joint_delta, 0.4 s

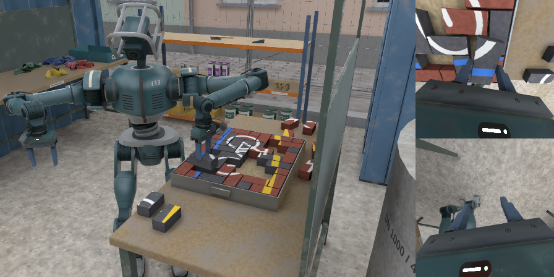R joints 80 73 -70 110 -89 101 37, 408 -360 170, -1 0 -100, 0 -100 0, 68. L joints 119 63 -119 127 -82 80 109, 357 246 147, 1 0 -100, 75 -67 1, 52. Torso joints 361. Base. Camera 1668 126 811, -91 10 -41, 11 99 0

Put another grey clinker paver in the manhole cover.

R500501500501500500500500 L490532484532470497617489 B500500500
